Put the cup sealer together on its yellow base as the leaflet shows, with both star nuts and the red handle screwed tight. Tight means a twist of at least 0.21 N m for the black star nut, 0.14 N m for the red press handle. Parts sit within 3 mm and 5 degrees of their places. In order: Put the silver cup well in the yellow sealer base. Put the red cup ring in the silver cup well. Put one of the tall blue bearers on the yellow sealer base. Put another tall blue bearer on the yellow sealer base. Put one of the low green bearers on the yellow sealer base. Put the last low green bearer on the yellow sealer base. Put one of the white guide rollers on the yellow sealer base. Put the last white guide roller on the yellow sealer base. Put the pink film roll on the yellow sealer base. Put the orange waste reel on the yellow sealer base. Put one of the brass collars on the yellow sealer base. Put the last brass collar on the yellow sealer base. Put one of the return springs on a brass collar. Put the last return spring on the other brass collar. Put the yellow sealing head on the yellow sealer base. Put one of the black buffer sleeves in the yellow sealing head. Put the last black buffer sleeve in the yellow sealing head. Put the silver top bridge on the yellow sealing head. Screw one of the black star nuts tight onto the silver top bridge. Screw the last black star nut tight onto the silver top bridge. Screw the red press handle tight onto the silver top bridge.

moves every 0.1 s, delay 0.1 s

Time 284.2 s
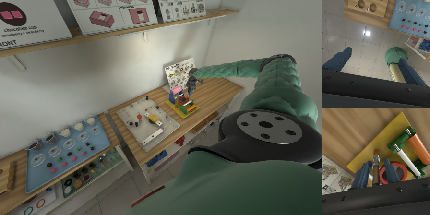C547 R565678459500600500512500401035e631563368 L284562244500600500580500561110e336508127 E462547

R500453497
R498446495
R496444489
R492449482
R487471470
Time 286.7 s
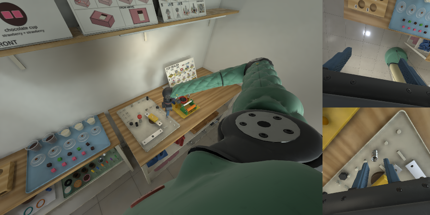C547 R509685403500600500518500402035e618572377 L284562244500600500580500561110e336509127 E462547

hold
R501500501
R501501501
hold
hold
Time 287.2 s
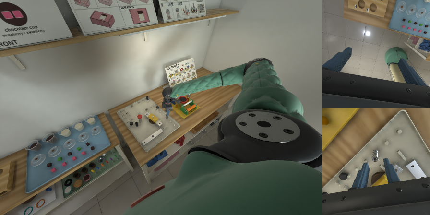C547 R509686404500600500518500402035e618572377 L284562244500600500580500561110e336509127 E462547

hold
R502509501
R503519503
R502520502
R501515500
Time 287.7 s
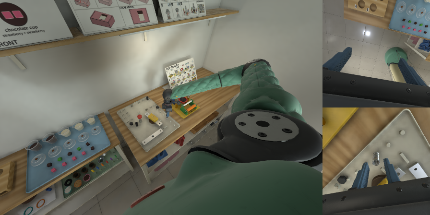C547 R510691405500600500518500402035e617574378 L284562244500600500580500561110e336509128 E462547

R501508500
R501502499
R501499499
hold
hold
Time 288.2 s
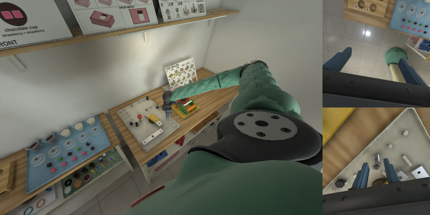C547 R510695404500600500518500402035e616575378 L284562244500600500580500561110e336509127 E462547

hold
R501499500500500501465
hold
hold
hold
hold
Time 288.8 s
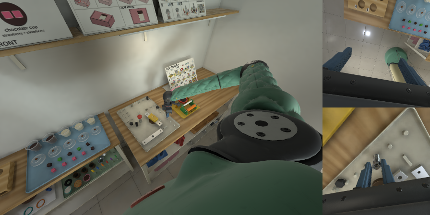C547 R510695405499600500518500402018e616575378 L284562244500600500580500561110e336509127 E462547

hold
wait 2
R501491499
R501477499
R503462502500500499500
R505452505
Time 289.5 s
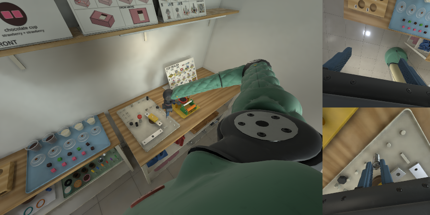C547 R510689404499600500518500402018e618574377 L284562244500600500580500561110e336509127 E462547

R507446508e512480495
R511445513500501500500
R516449520
R521453525499502500500
R525457531
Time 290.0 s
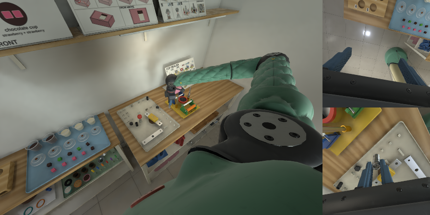C547 R515661412500600500517500401018e627564373 L284562244500600500580500561110e336508128 E462547

R527463534500502500500
R529467536500502500500
R529471537500502500500
R526479533501502500500
R520492525
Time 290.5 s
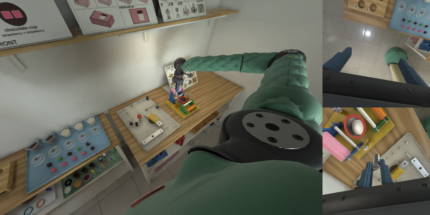C547 R531643432499600500513500401018e635558366 L284562244500600500580500561110e336508127 E462547

R512502514
hold
R501499500
hold
hold
hold
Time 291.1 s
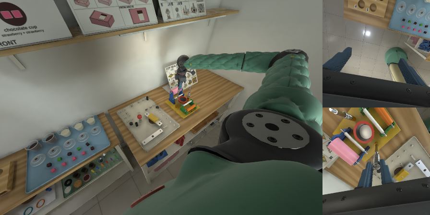C547 R534644436500600500512500401018e635558365 L284562244500600500580500561110e336508127 E462547

hold
R500498498
hold
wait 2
R501502499
R501505500
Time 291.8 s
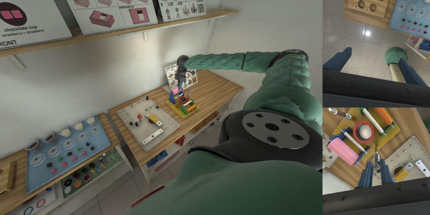C547 R534644436500600500512500401018e635558365 L284562244500600500580500561110e336508127 E462547

R501510500
R501513500
R501516499
R501515499
R501509499
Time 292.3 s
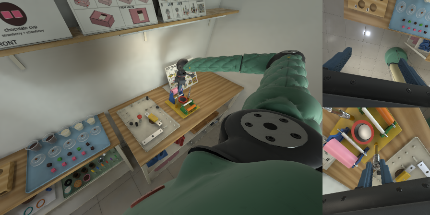C547 R534651436500600500512500401018e634559366 L284562244500600500580500561110e336508127 E462547

hold
hold
hold
R500512499e491502508
R500526499
R500534499
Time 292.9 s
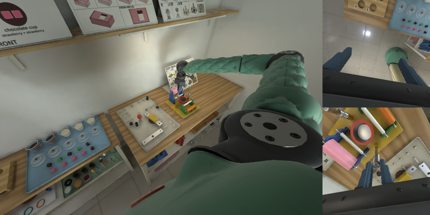C547 R534656436500600500512500401018e632560368 L284562244500600500580500561110e336508128 E462547

R501538499
R501536500500501500500
R501533499
R501524499
R501517499
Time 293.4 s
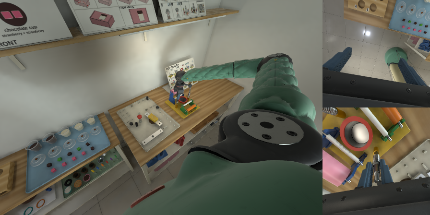C547 R534674436500600500512500401018e628565371 L284562244500600500580500561110e336509127 E462547

R501508499
R501502499
hold
hold
R500499499500499500540
R500499499500500500540
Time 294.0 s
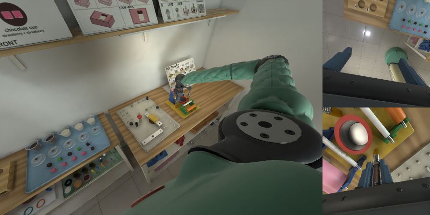C547 R534679436500600500511500401018e627566372 L284562244500600500580500561110e336509127 E462547

R500499499500500500540
R501499499500500500523
hold
hold
R497493497500502500500
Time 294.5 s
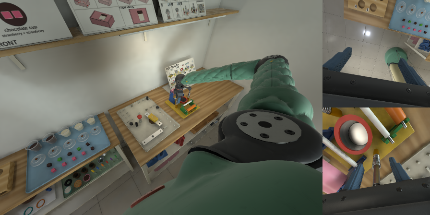C547 R534679436500600500512500401060e627566371 L284562244500600500580500561110e336509127 E462547

R491485493500505500500
R479485486500509500500
R467494477500514500500e484504512
R457504471500518500500e476509517
R455509471500519500500e473513518
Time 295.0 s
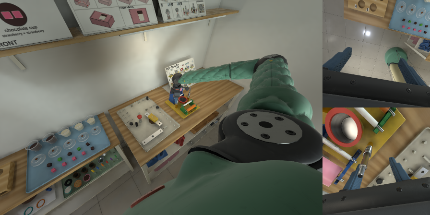C547 R523675429500600500495500400060e623567375 L284562244500600500580500561110e335508128 E462547

R454511470500520500500e470514519
R457511470500520500500
R456511469500520500500
R456512469500520500500
R457511470500519501500
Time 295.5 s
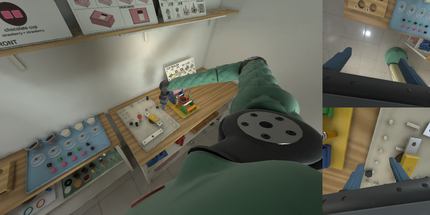C547 R499682413500600500460500408060e609575383 L284562244500600500580500561110e336509127 E462547

R457511471500519501500e462517516
R462510474500517500500
R472507481500513500500
R483505487500508500500
R494501494
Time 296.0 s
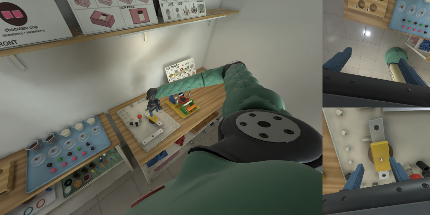C547 R481687401500600500436500423060e597581388 L284562244500600500580500561110e337509127 E462547

hold
hold
hold
hold
hold
